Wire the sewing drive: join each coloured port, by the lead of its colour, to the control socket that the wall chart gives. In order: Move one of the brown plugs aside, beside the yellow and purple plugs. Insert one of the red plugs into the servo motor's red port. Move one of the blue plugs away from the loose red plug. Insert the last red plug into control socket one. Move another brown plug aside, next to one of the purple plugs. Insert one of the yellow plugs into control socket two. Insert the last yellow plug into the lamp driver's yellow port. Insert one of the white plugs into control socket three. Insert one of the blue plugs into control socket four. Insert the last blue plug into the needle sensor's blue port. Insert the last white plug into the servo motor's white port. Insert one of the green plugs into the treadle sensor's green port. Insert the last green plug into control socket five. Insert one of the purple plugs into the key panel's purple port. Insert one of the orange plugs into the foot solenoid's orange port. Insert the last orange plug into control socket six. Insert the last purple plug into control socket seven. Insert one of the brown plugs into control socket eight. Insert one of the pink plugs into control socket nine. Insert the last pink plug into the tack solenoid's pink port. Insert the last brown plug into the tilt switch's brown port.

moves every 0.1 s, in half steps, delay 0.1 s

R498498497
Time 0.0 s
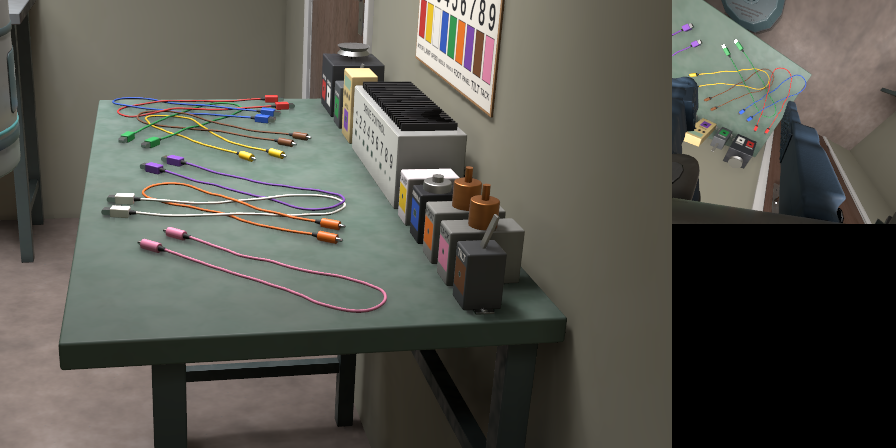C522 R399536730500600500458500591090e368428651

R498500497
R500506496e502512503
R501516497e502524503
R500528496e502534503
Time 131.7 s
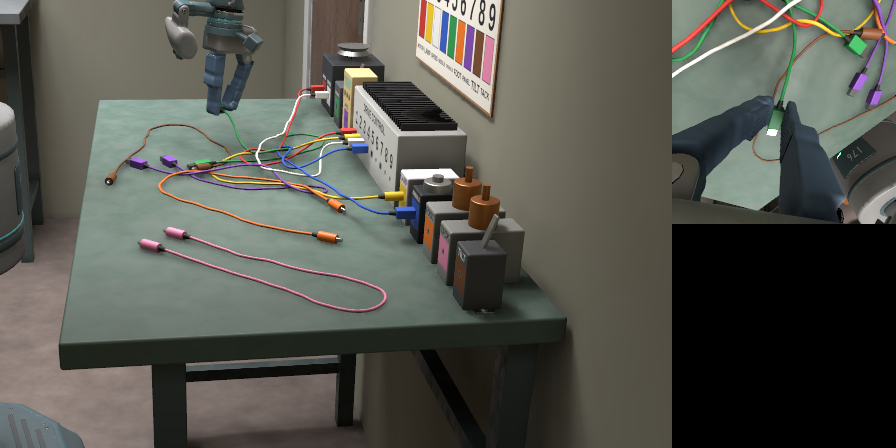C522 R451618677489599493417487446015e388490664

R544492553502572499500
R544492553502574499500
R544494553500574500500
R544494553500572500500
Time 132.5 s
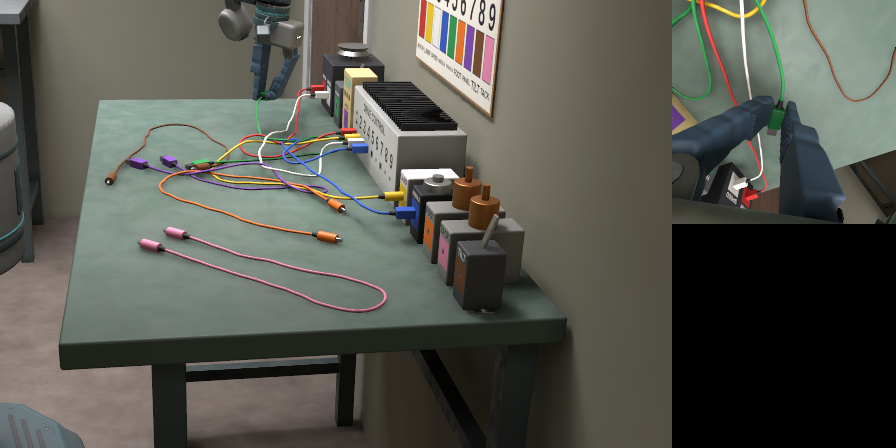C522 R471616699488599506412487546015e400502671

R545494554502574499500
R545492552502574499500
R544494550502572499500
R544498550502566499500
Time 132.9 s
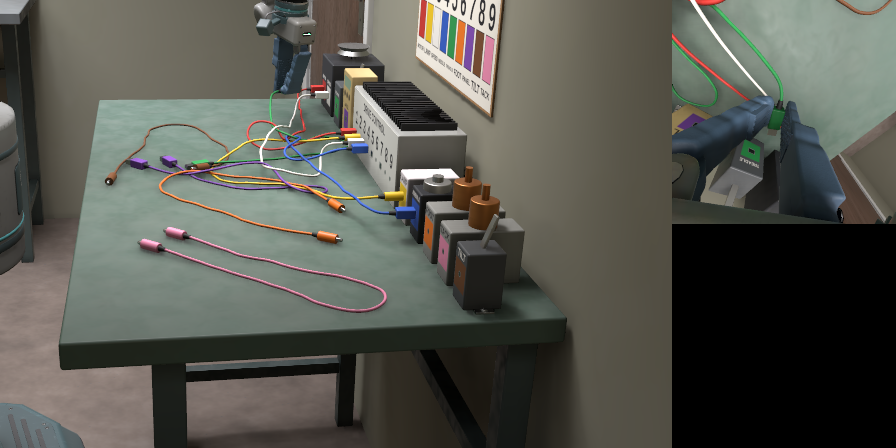C522 R482616712493599512454487588015e405509676

R545512544502554499500
R545528533502540499500
R539540520502522499500
R532538513
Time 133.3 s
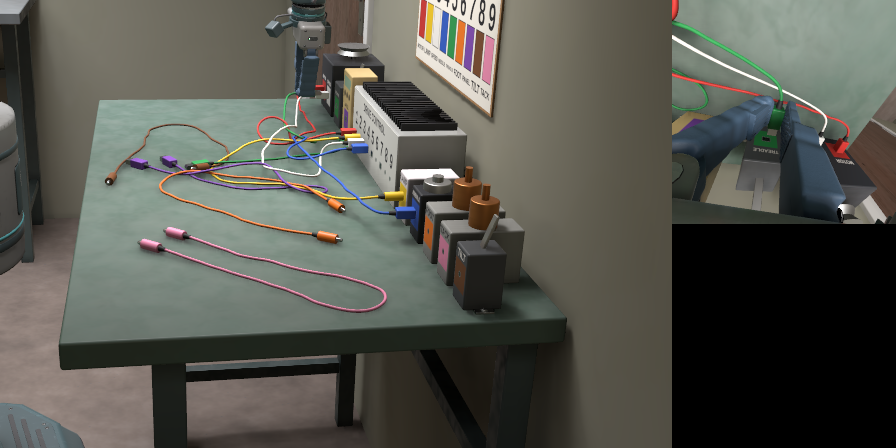C522 R491621719497599513482486597015e411519680

R520528506501502497500
R509514503
hold
R497498499
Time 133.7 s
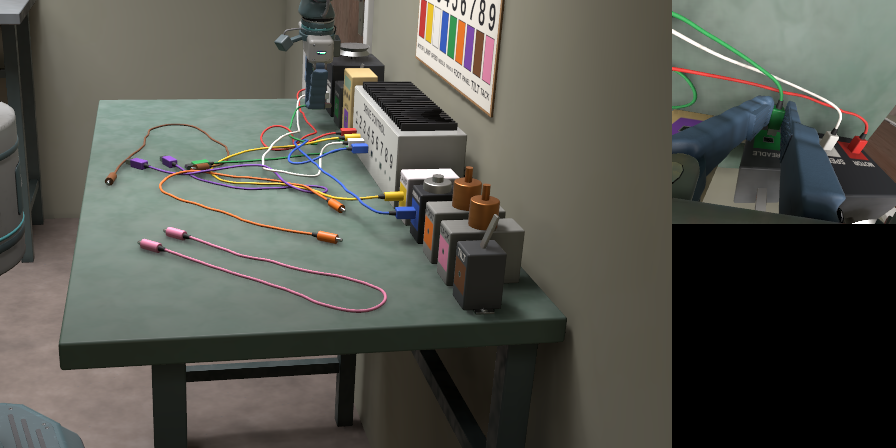C522 R494626720498599514483486597015e413523681

hold
hold
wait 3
R506498501
R511498502501502502500
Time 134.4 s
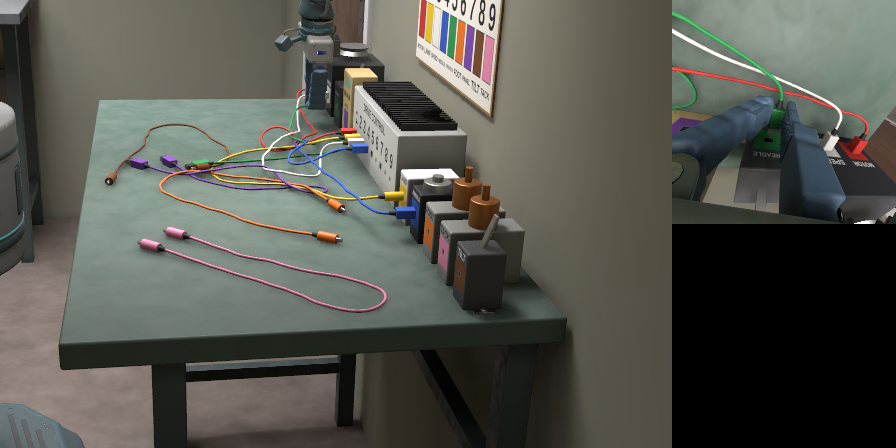C522 R495626720498599514482486597015e414524681

R513498501
R513498501
R514498503
R514496503
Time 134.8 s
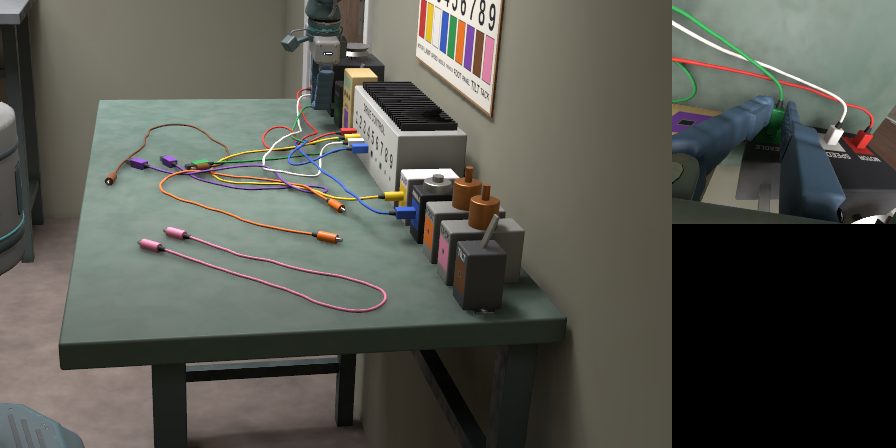C522 R498626721497599514483486598015e416528681

R516496502
R518496502
R521496503
R524496504
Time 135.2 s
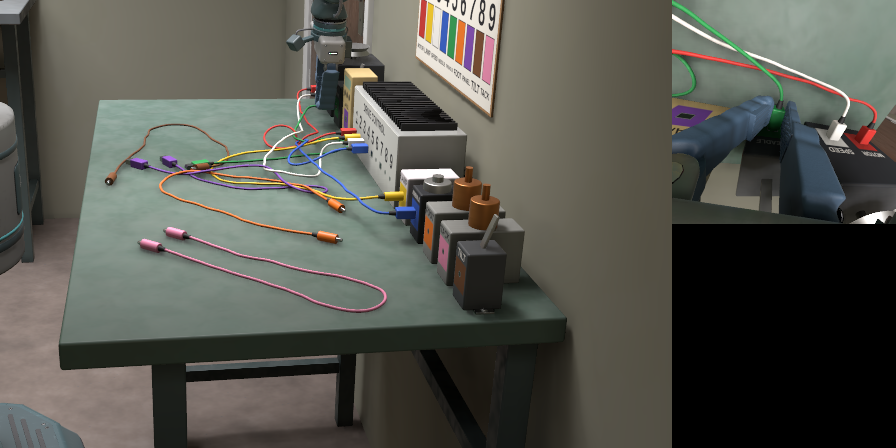C522 R500626721496599514484486598015e418532682

R517494504
hold
R507496503
R497498499
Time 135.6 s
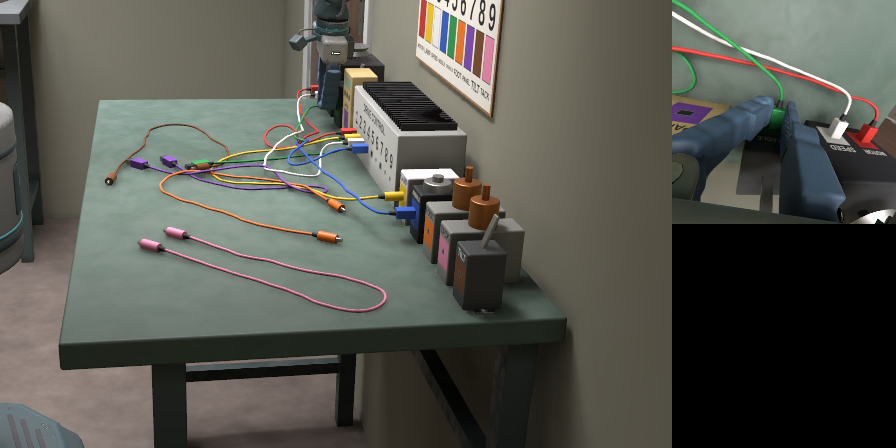C522 R500626721496599514484486598015e418533682

R494498499
hold
hold
R497498499500500500510
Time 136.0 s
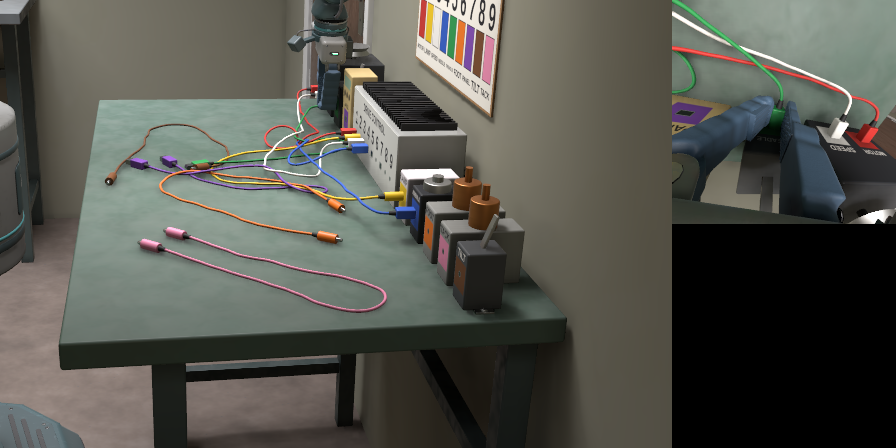C522 R500626721497599514483486598015e417530681

hold
hold
hold
R496494498
R494486499
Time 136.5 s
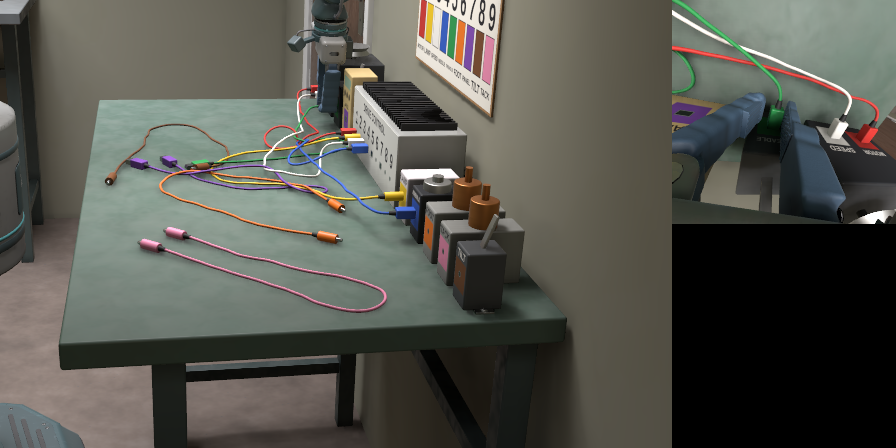C522 R500626721497599514483486598025e417530681

R492474498
R484458498
R475450495
R458452487500508500500
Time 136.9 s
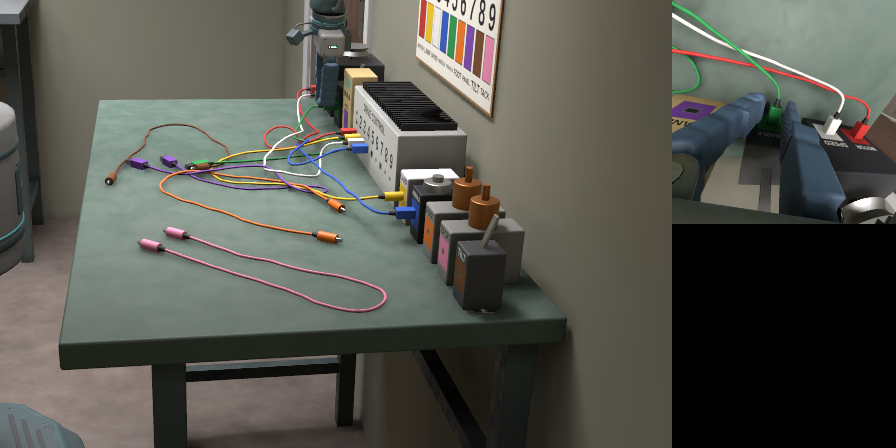C522 R498620721497599514483486598025e414524681

R446462475500518500500
R445474459500536500500
R452486445498552501500
R458492435498566501500
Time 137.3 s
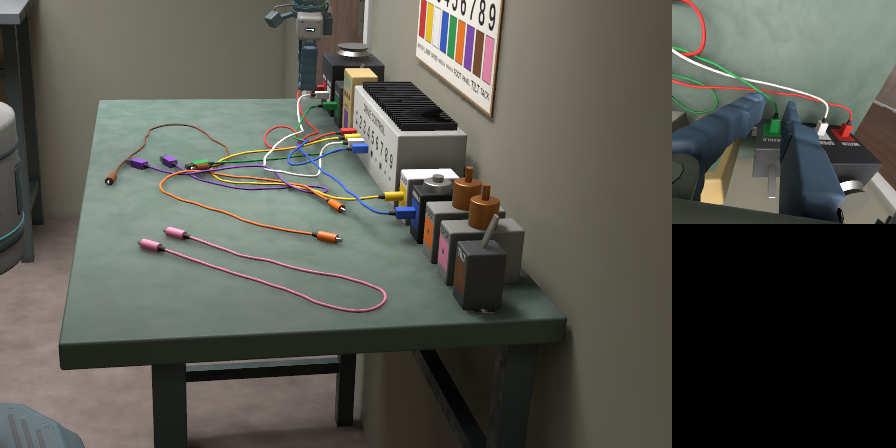C522 R488614715501599514502486599025e405508676

R460496431498572501500
R459496429498576501500
R460496428498576501500
R460496428500576500500
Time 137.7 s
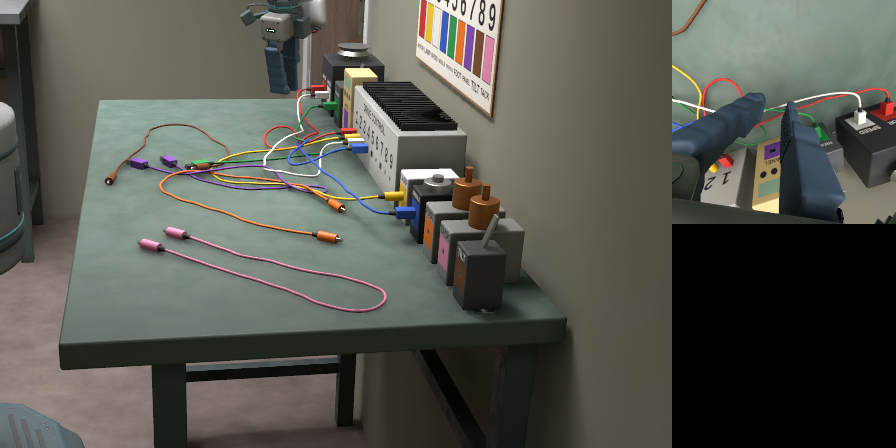C522 R481613702506599512546486588025e398500670

R460496428500576500500
R462496430498576501500
R462496430498576501500
R460498428498576501500
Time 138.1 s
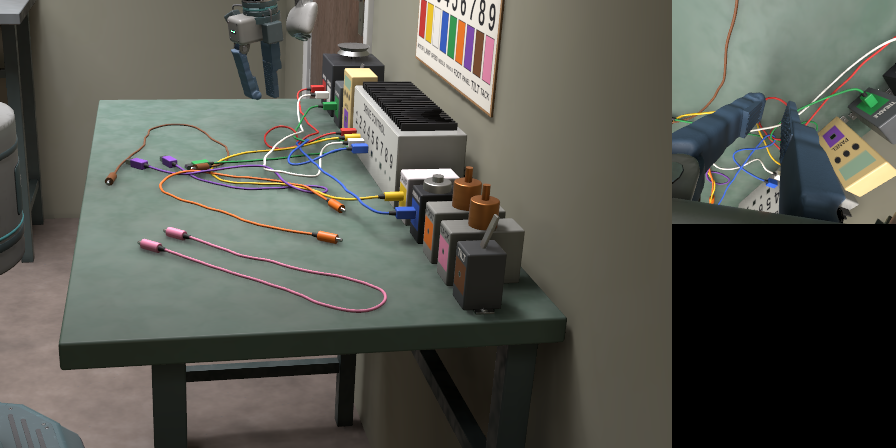C522 R473613685512599507589486544025e389491663

R458496427499576503500
R459496429499576503500
R459496429498576501500
R459498429498576501500
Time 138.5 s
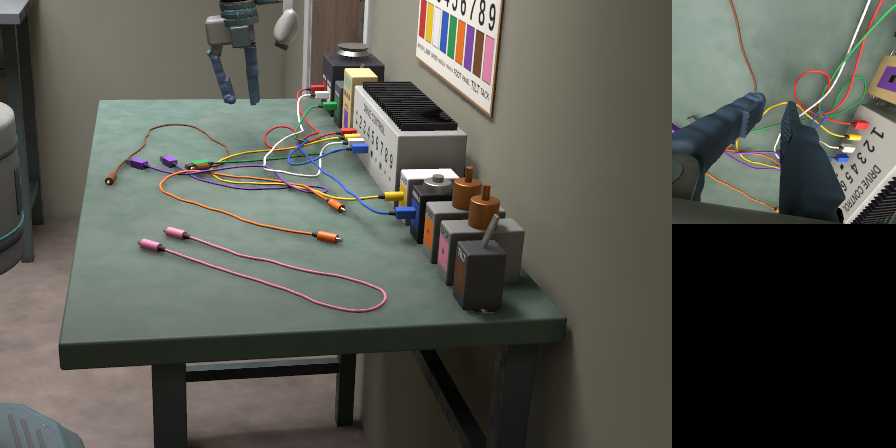C522 R465613670513599500599487491025e383486658

R459496429498576501500
R459496429498576501500
R459496429498574501500
R460498431499572503500
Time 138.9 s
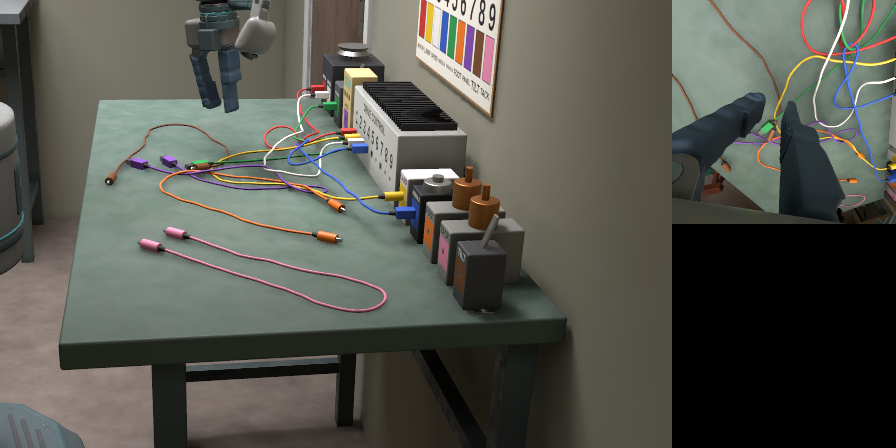C522 R457612656511599494583487446025e380484654

R463496438501568502500
R471496455500552500500
R480496470498534501500
R489498486498516501500
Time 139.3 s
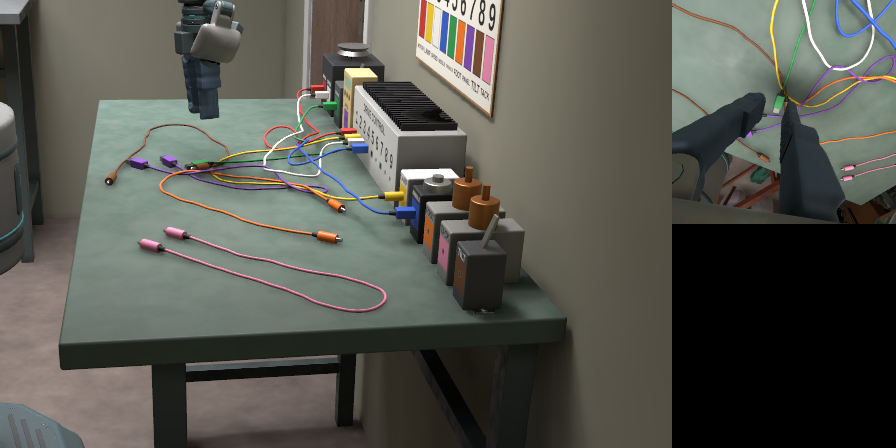C522 R450612643506599490547489413025e377482649

R495498496
hold
hold
hold
R490510495504506502540
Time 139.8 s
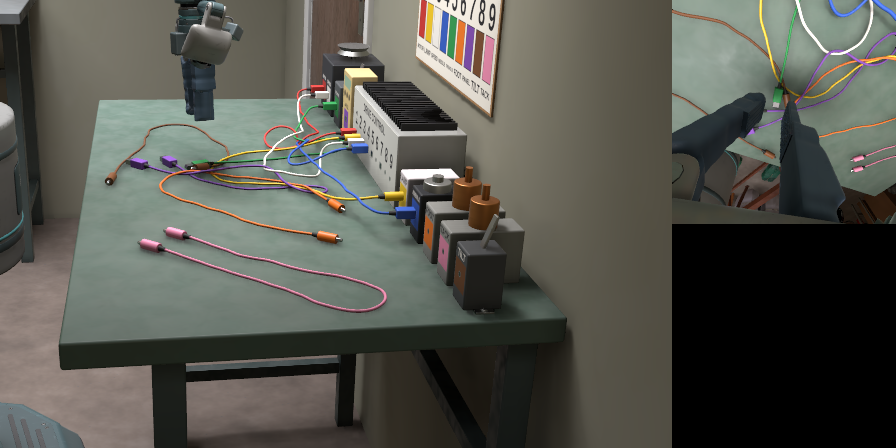C522 R449612642505599490543488411025e377482649

R477526486510512505540
R464544478516520506540
R459554474520524506540
R468554480518518505527
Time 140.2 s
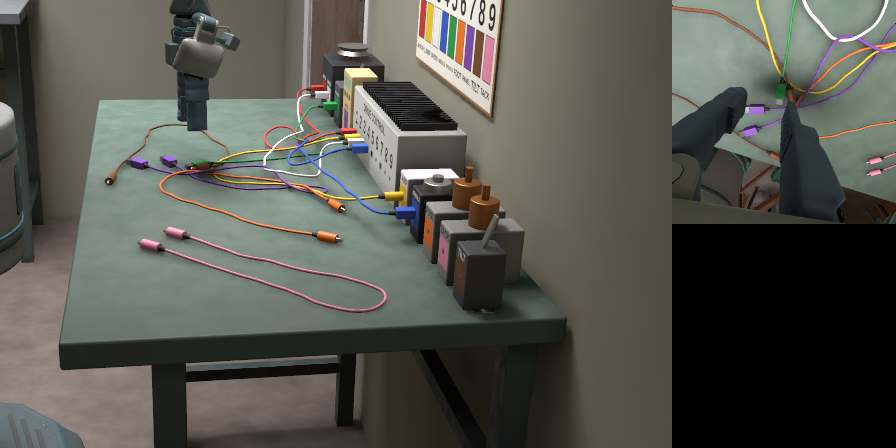C522 R445618639501600496536496407059e379484646

R481546489509510503500
R492538498
R496532500
R498524501
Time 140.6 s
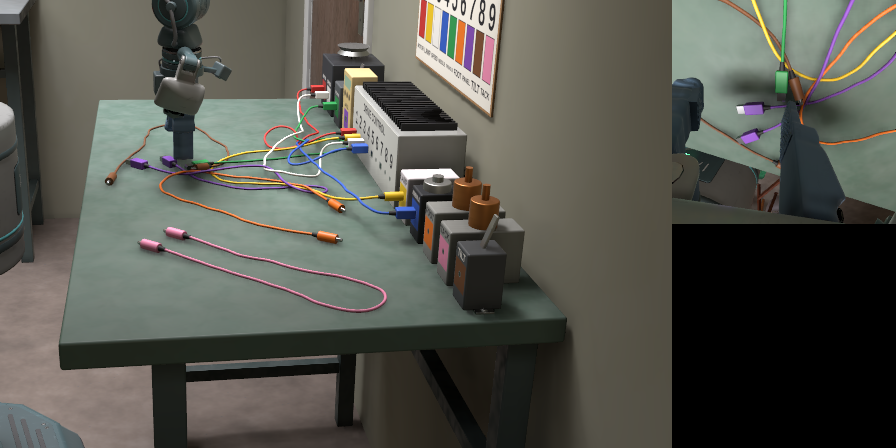C522 R441628636498600504527504404086e385487642

R497516502
R494506509500502500500
R492502513500504500500
R491498515500506500500
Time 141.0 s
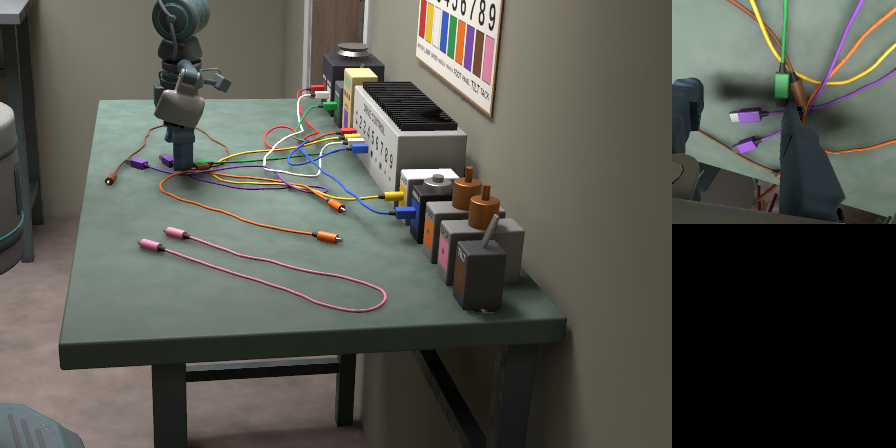C522 R441633637498600504526504404086e388489642

R491498515502506499500
R497498509502510499500
R501498502500514500500
R509496499500512500500
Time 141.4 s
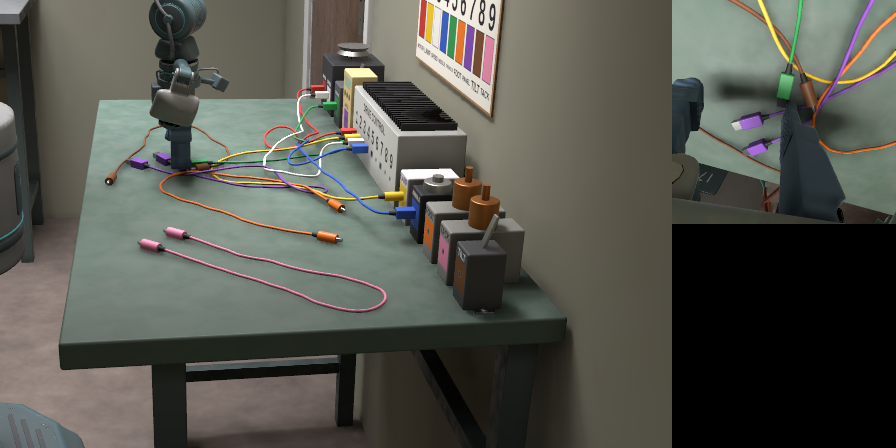C522 R440633639499600505522505403086e388489643

R513496501500508500460
R514498503499504498460
R511498502499502498460
R506498501
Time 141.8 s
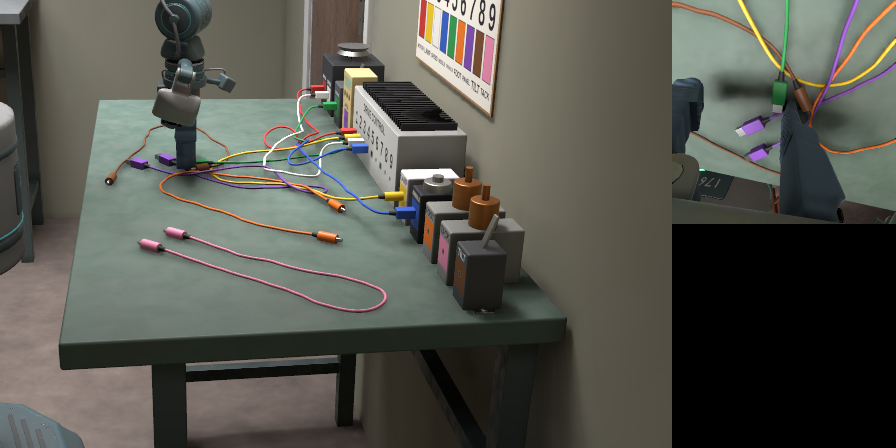C522 R443633639499600504515504401079e389490643

R500498500500500500460
hold
hold
hold
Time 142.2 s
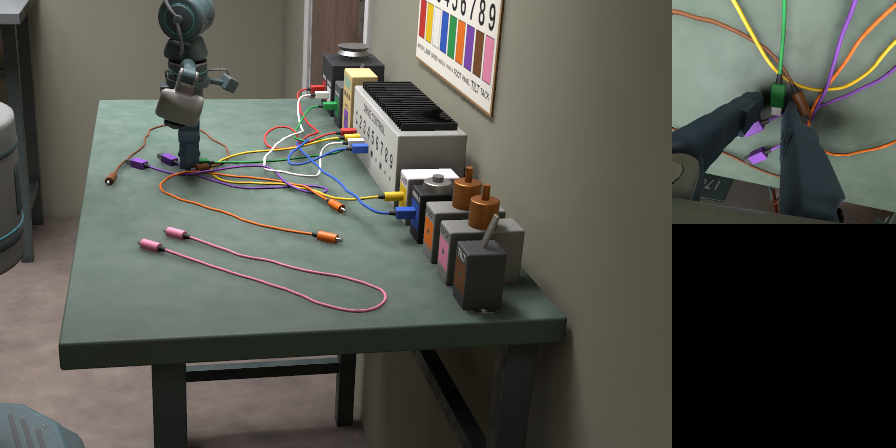C522 R443633639499600504515504401028e389490643

hold
R502498503500492500500
R505498504500484500500
R509498506500476500500
R512496507500474500500
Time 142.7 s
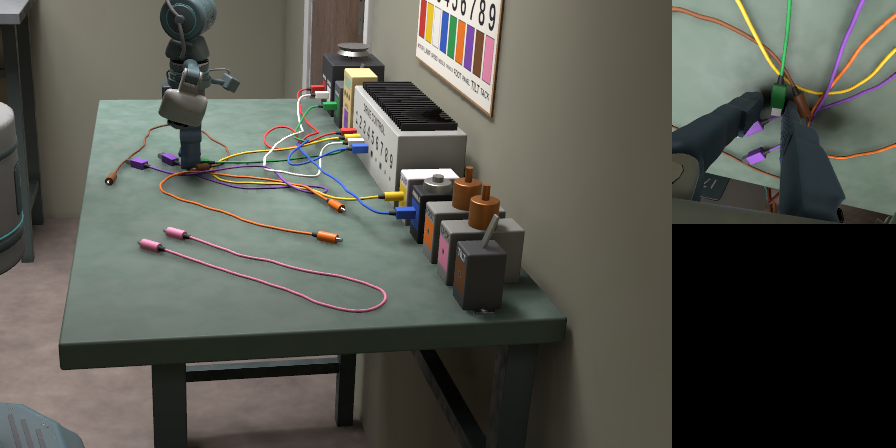C522 R444633640499600504522504403028e390491643

R508496509499482498500
R500498512499492498500
R494498516496498498500
R493498519494500499500
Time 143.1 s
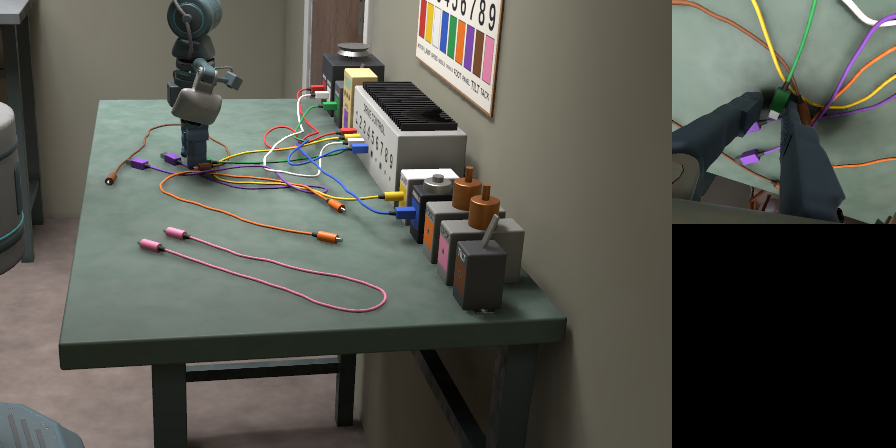C522 R446633641499600504533504406028e390491644

R493498519493500497500
R496498512493500497500
R499498506492500495500
R501500502491500497500
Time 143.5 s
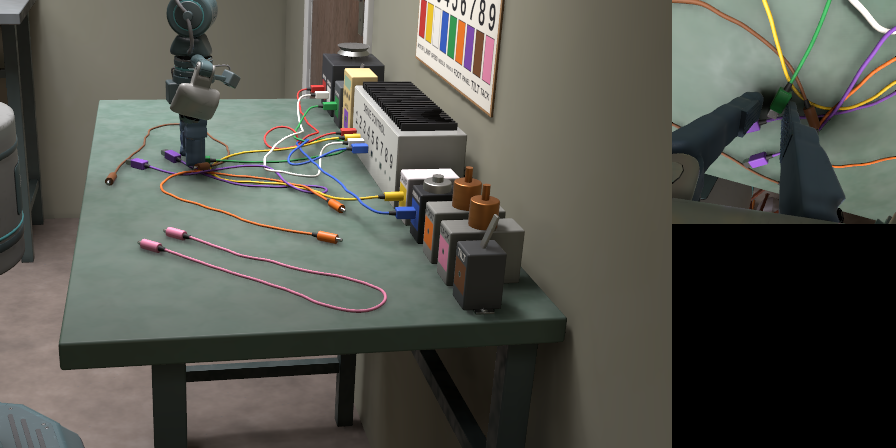C522 R445633645500600498533498406028e390490648

hold
hold
hold
hold
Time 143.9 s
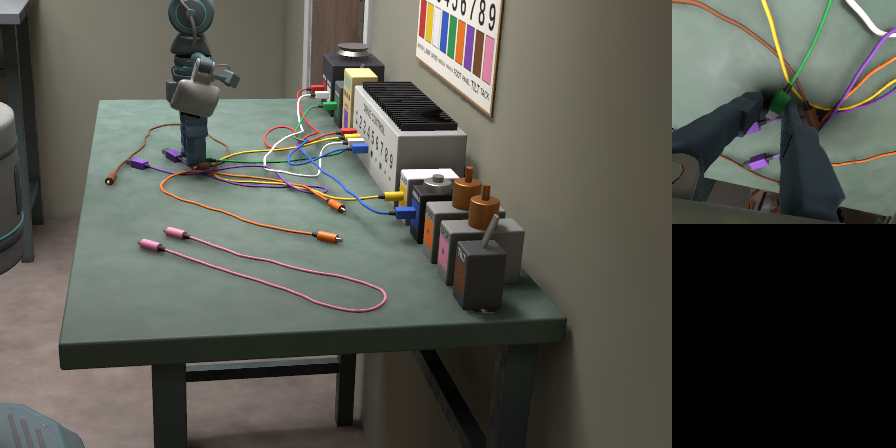C522 R445633645502600495533495406028e390490649

hold
hold
R500498500499514506500
R501498502497524509500
R501498502498518508500
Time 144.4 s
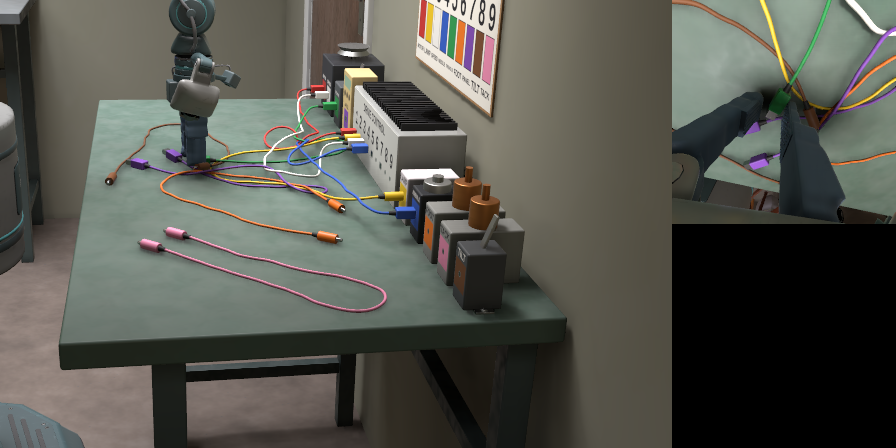C522 R445633645500600495530495405028e390491649

hold
hold
hold
hold
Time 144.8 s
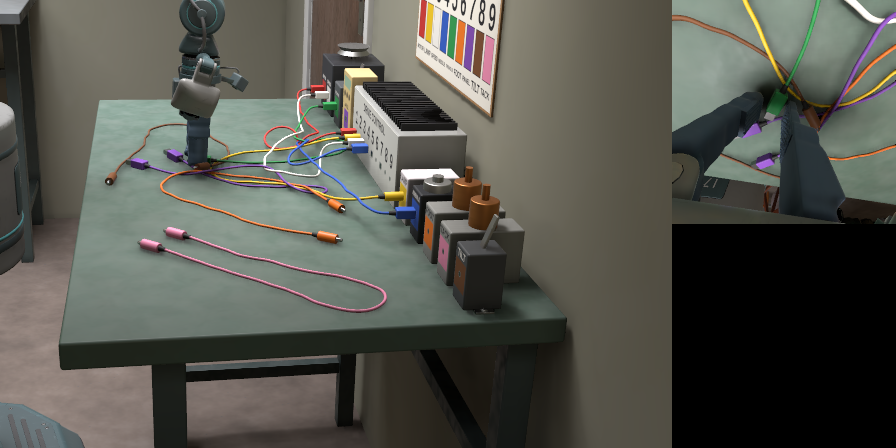C522 R446633645496600494522495403028e392492649

R504498502498490501500
R508498502497482502500
R512500504496474500500
R515500505494474499500
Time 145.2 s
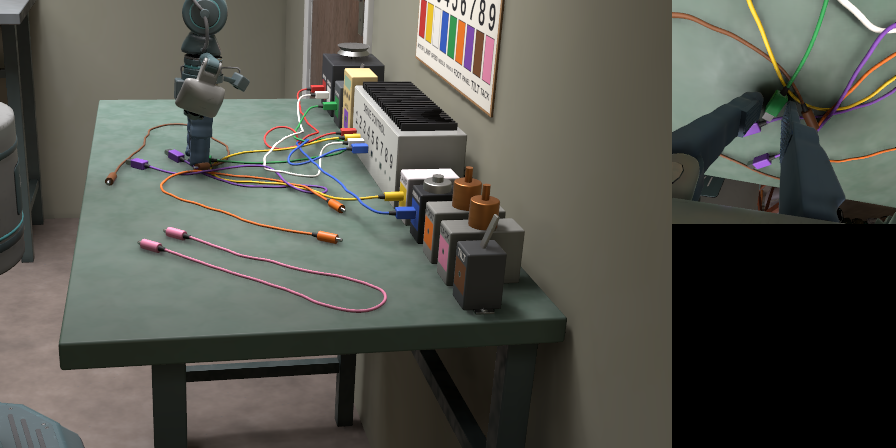C522 R447633645495600493529494404028e393492650

R517500504493482493500
R514502503497492488500
R505502504499498487500
R499504503500500488500
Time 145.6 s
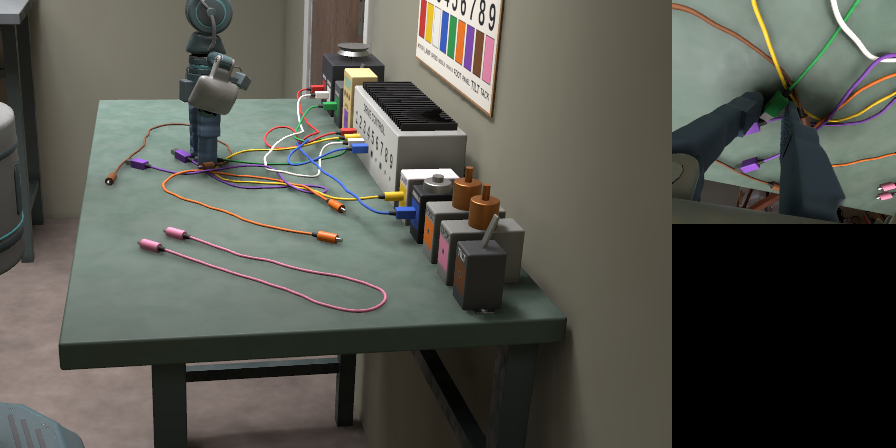C522 R450633645500599489541490409028e393493651

hold
R498504501502500496472
hold
hold
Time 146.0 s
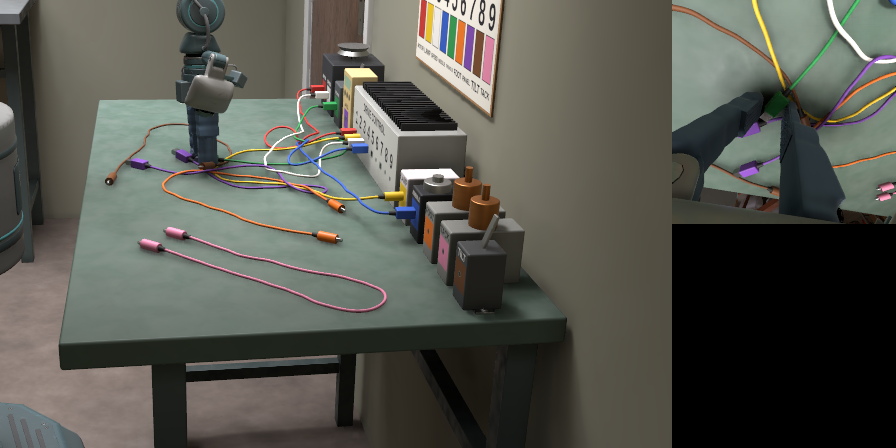C522 R450633646505599488541487410028e392492652

hold
hold
hold
hold
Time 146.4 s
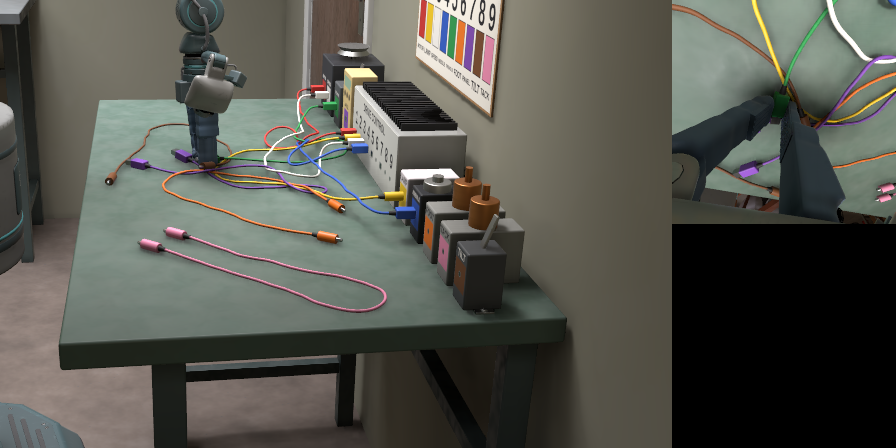C522 R450633646505599489541488410015e391491652

hold
R498498501500500500500
hold
hold
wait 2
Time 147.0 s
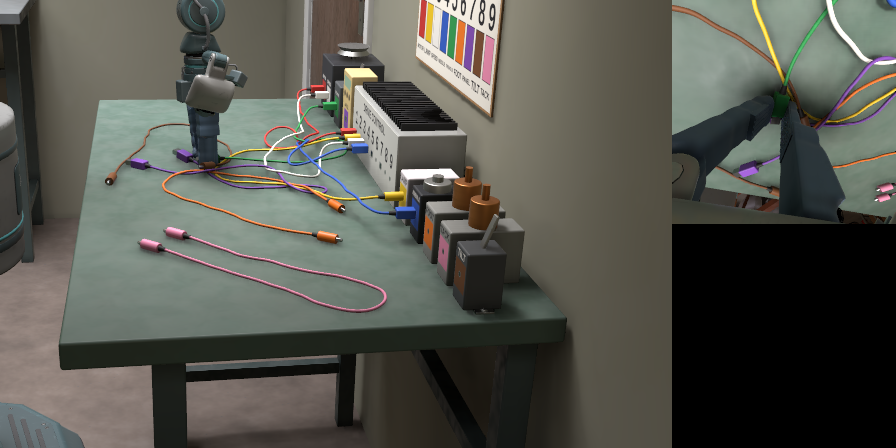C522 R450633646505599488541487410015e391491652

R498498501500500500500
hold
hold
hold
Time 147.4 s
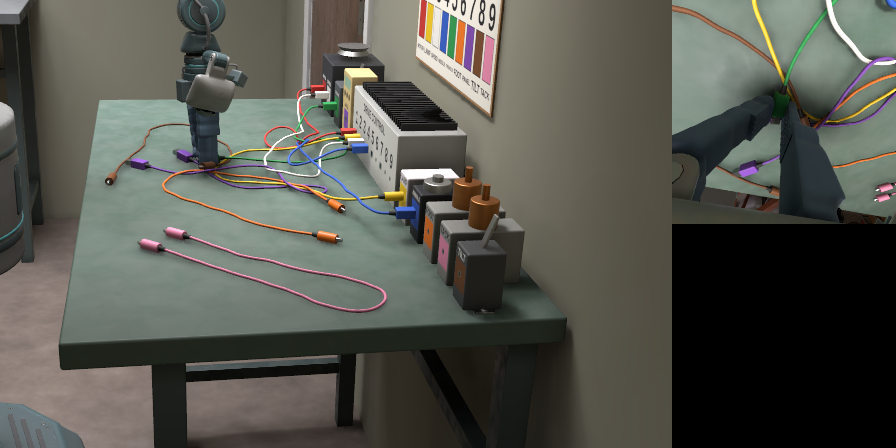C522 R450633646505599488541488410015e391491652

R497498499500500500510
hold
hold
hold
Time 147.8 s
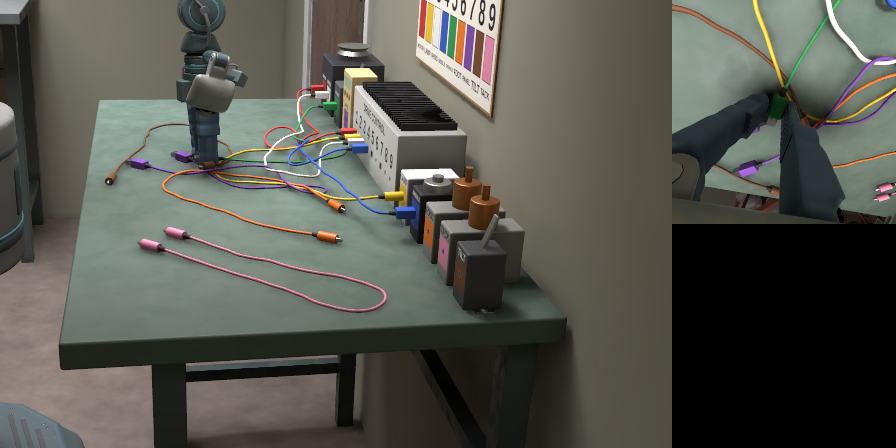C522 R450633646504599488541488410025e391491652

R499498503
R513500508500502500500
R526502514499502503500
R524504511
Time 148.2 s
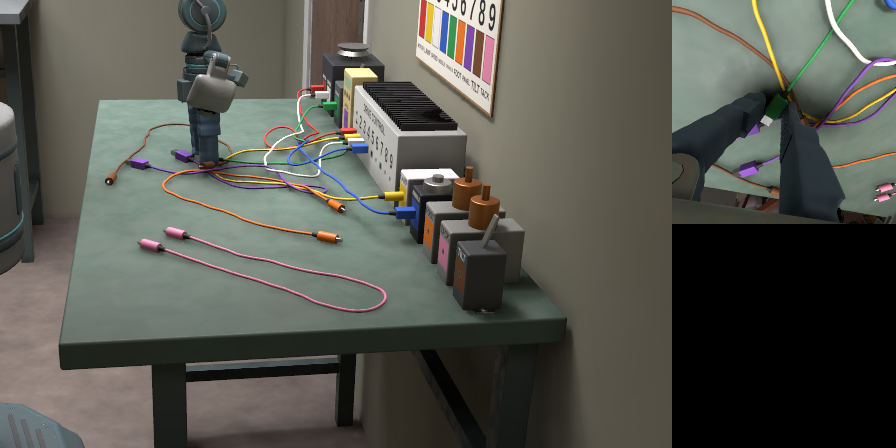C522 R452633646504599488541488409025e393493652

R512506507
R502506503500500500490
R501506502500500500490
R501506502500500500490
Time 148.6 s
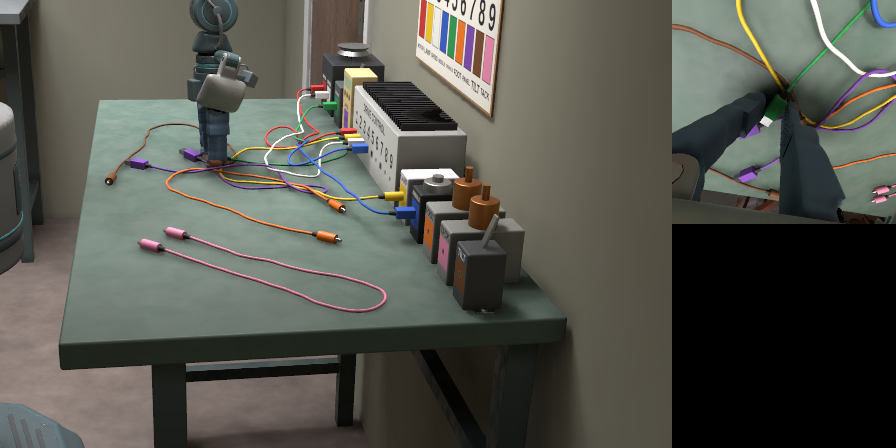C522 R454633647502599488540488409022e394494653

R501506502501500497492
R501506502501498497492
R501506502500498500492
hold
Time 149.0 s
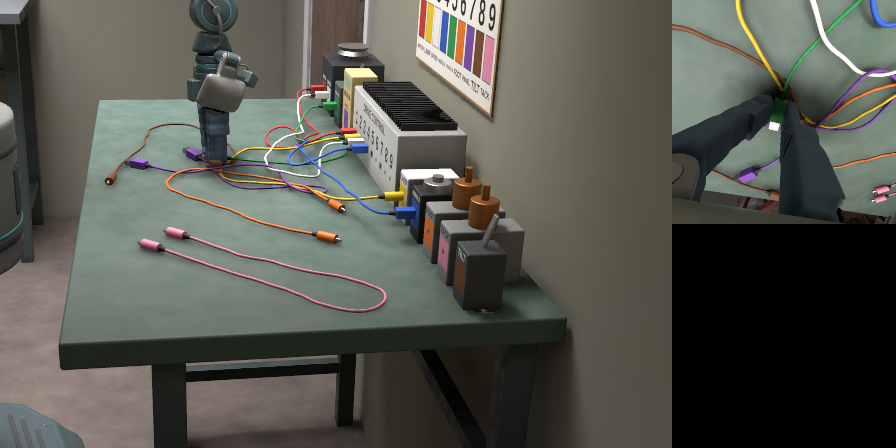C522 R454633647503599487541487409015e394494653

hold
hold
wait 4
R498498501500500500500
hold
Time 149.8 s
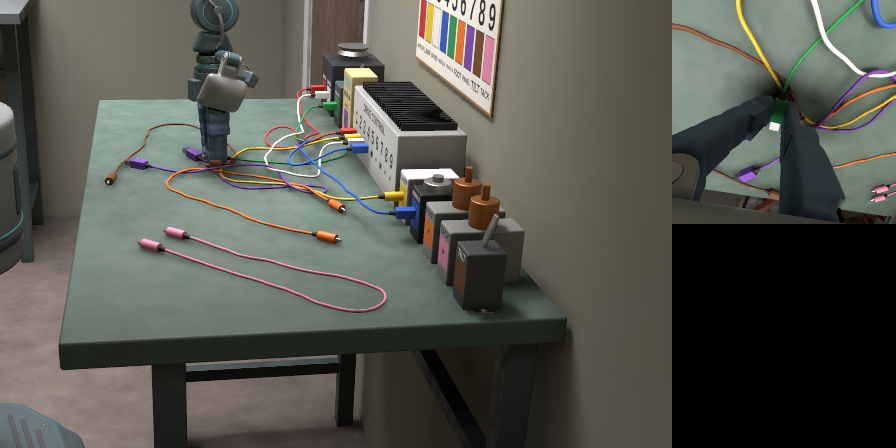C522 R454633647502599487541487409015e394494653

hold
hold
R497498499
hold
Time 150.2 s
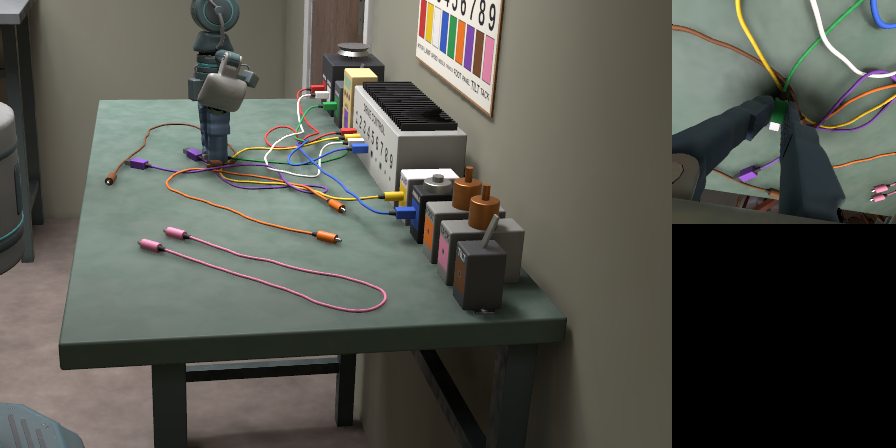C522 R454633647502599487540487409015e394494653

hold
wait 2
R498498501500500500510
hold
hold
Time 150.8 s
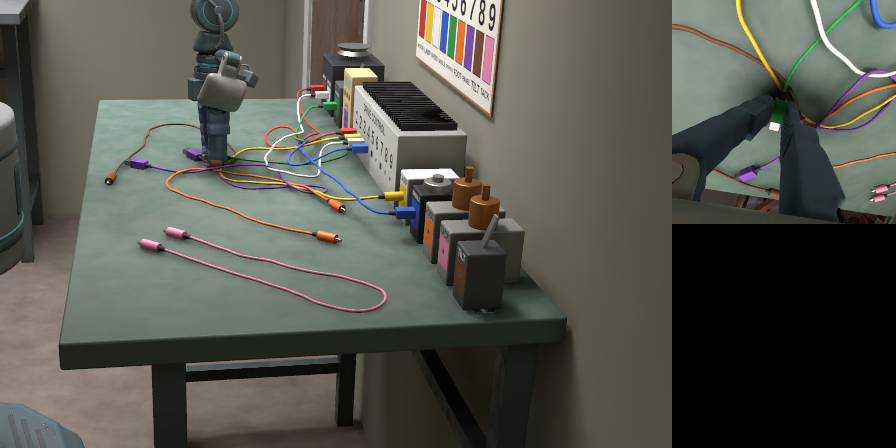C522 R454633647502599487541488409015e394493653

hold
hold
hold
R502498503
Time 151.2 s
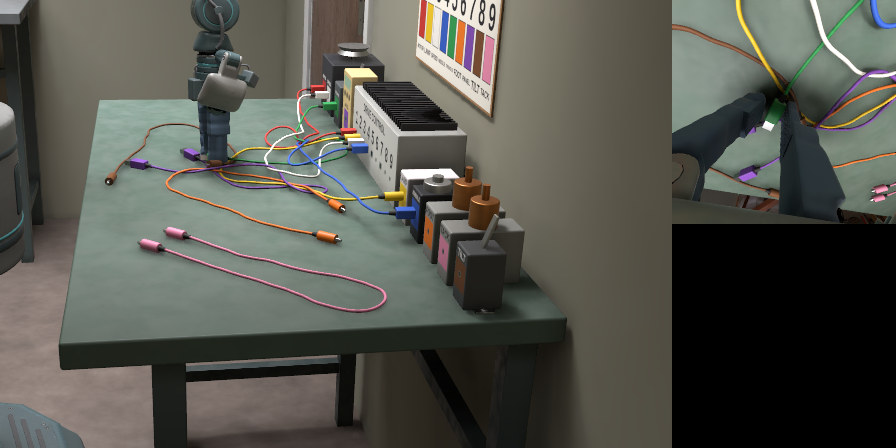C522 R454633647502599487541488409025e394493653

R512502507
R514504507501500497500
R509504506
R502506503502500499475
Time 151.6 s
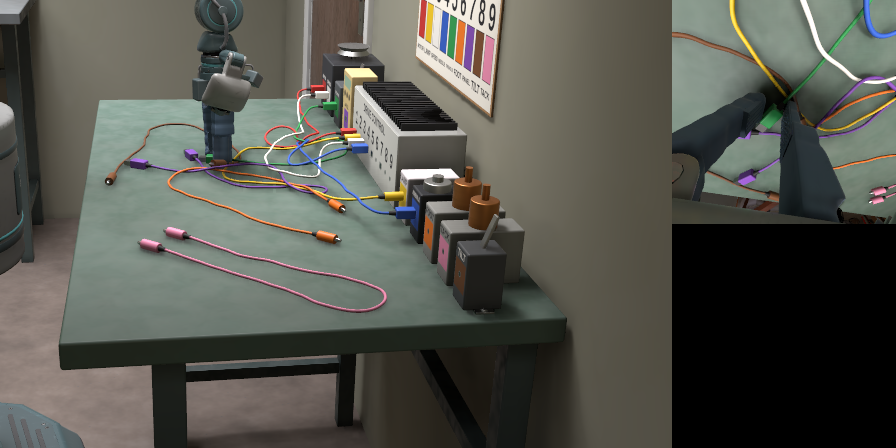C522 R456633648503599487540487409025e395494653

hold
hold
hold
hold
